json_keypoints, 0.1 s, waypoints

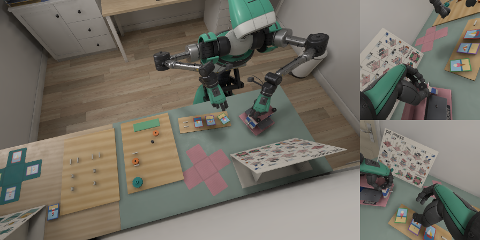R 469 -250 212, -1 31 -95, 100 0 -1, 31, tips 15 24 124, 24 70 126, 6 69 125, -10 41 65, -21 39 59. L 531 -69 121, 1 1 -100, -80 60 0, 15, tips 25 -31 123, 25 -63 125, 4 -59 123, -10 -41 57, -22 -41 51. Base. Camera 887 -566 1021, -43 8 -90, 25 97 -4
{"right": {"points": [470.1, -287.7, 326.2, 444.0, -250.5, 212.3, 494.7, -250.4, 212.0], "thumb": [14.5, 23.9, 124.5], "index": [23.8, 69.8, 125.6], "middle": [6.0, 69.3, 124.7], "ring": [-9.5, 40.7, 65.4], "little": [-21.0, 39.0, 59.3]}, "left": {"points": [529.6, -69.8, 241.0, 516.5, -58.4, 121.0, 544.9, -79.6, 121.1], "thumb": [25.3, -30.6, 123.3], "index": [24.6, -63.5, 124.6], "middle": [3.9, -58.6, 123.1], "ring": [-10.3, -41.5, 56.7], "little": [-21.9, -41.1, 51.3]}, "base": [0.0, 0.0, 0.000]}

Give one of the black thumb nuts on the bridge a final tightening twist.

{"right": {"points": [470.1, -288.4, 326.1, 443.5, -250.9, 212.3, 494.7, -251.0, 211.8], "thumb": [14.4, 24.1, 124.5], "index": [23.8, 70.3, 125.5], "middle": [6.0, 68.9, 124.8], "ring": [-9.5, 40.8, 65.5], "little": [-21.7, 38.9, 59.3]}, "left": {"points": [529.5, -71.0, 241.1, 515.6, -59.6, 120.9, 546.1, -82.2, 121.3], "thumb": [24.2, -29.7, 122.7], "index": [24.5, -66.0, 124.6], "middle": [4.5, -61.3, 123.1], "ring": [-9.5, -40.9, 57.0], "little": [-21.7, -40.6, 51.9]}, "base": [0.0, 0.6, 0.000]}
